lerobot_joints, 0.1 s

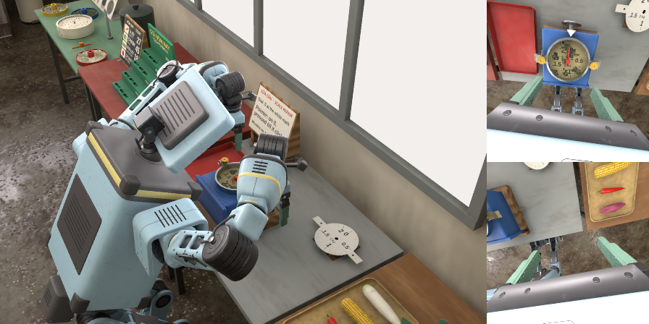R joints 26 123 39 117 -45 100 -136, 343 -331 384, 0 0 -100, 0 -100 0, 110. L joints 146 20 -80 96 -64 105 -106, 433 49 353, 0 0 -100, -12 -99 0, 92. Torso joints 355. Base. Camera -245 -1228 1397, 38 68 -62, 86 -50 -2
{"right_j1.pos": 26.2, "right_j2.pos": 122.8, "right_j3.pos": 38.8, "right_j4.pos": 116.8, "right_j5.pos": -45.4, "right_j6.pos": 99.8, "right_j7.pos": -136.2, "right_grip.pos": 100, "left_j1.pos": 146.2, "left_j2.pos": 19.7, "left_j3.pos": -80.2, "left_j4.pos": 95.6, "left_j5.pos": -63.5, "left_j6.pos": 104.8, "left_j7.pos": -105.6, "left_grip.pos": 83, "t1.pos": 355.1, "forward.pos": 0.0, "left.pos": 0.0, "turn_left.pos": 0.0}

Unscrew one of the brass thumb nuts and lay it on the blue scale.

{"right_j1.pos": 26.2, "right_j2.pos": 122.9, "right_j3.pos": 38.9, "right_j4.pos": 116.7, "right_j5.pos": -45.4, "right_j6.pos": 99.8, "right_j7.pos": -136.2, "right_grip.pos": 100, "left_j1.pos": 142.3, "left_j2.pos": 26.5, "left_j3.pos": -82.0, "left_j4.pos": 102.7, "left_j5.pos": -66.9, "left_j6.pos": 102.3, "left_j7.pos": -127.1, "left_grip.pos": 47, "t1.pos": 354.4, "forward.pos": 0.0, "left.pos": 0.0, "turn_left.pos": 0.0}
